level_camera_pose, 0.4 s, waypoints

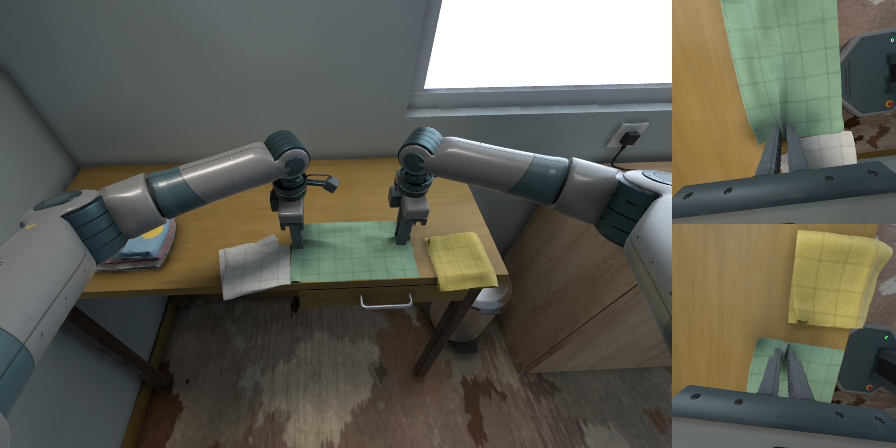R 160 632 507, 0 100 1, 5 1 -100, 12. L -93 631 494, 0 100 1, 5 1 -100, 11. Base. Head -3 49. Camera 1487, 0 75 66, 100 0 0
R540658377500600501505501400012 L477658373500600501505501400011 B500500500 E500500

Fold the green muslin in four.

R540658377500600501504501400006 L477658373500600501505501400006
